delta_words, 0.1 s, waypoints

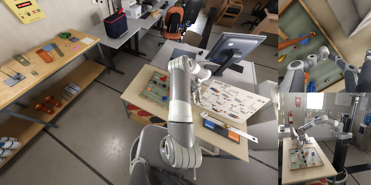R 517 833 512, 2 100 -5, 36 -5 -93, 22, tips 0 -24 176, 30 125 157, 0 21 178, -30 122 159. Base. Camera 924, 0 85 53, 100 0 0

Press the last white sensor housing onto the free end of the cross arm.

R down 1 cw 1 close 1t500500500i500500500m500500500r500503497 B500500500
